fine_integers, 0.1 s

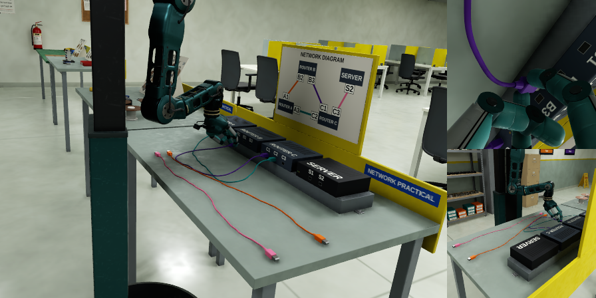R 350 145 927, 64 18 -75, 72 20 67, 24, tips 0 30 106, 14 8 156, -13 8 156. Base. Camera -152 -1222 1369, 31 90 -30, 95 -31 7
35029,14469,92650,15646,20674,7899,2375,0,2952,10635,1357,783,15562,-1328,766,15553,0,0,0

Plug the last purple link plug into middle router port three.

35348,14196,92663,15707,20487,7763,907,0,2968,10601,384,199,15120,-418,219,15167,3,0,0
